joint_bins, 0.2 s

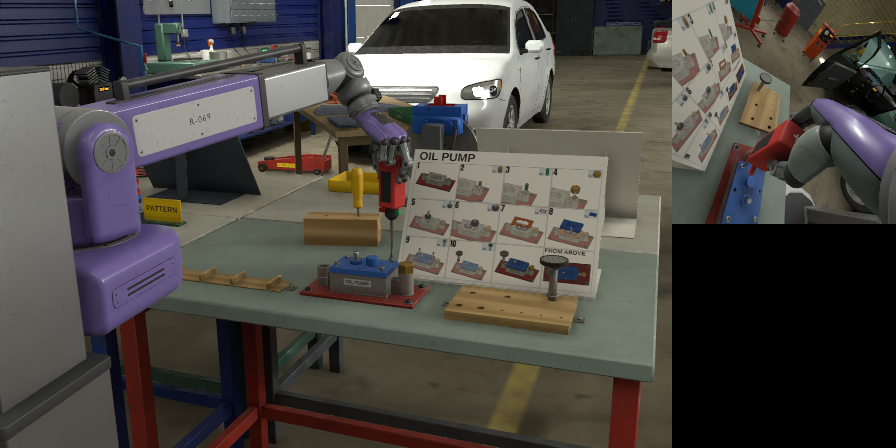R joints 17 95 164 -36 -96 91, 641 -299 252, 2 1 -100, -36 -93 -2, 36, tips 15 20 122, 24 71 123, 6 71 123, -8 29 64, -17 31 56. Torso joints 659. Base. Camera -799 -708 563, 90 34 -27, 34 -94 -3

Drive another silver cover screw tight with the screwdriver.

128 128 127 128 128 128 55 128 128 128 128 128 128 128 128 128 128 128 128 128 128 128 128 128 128 128
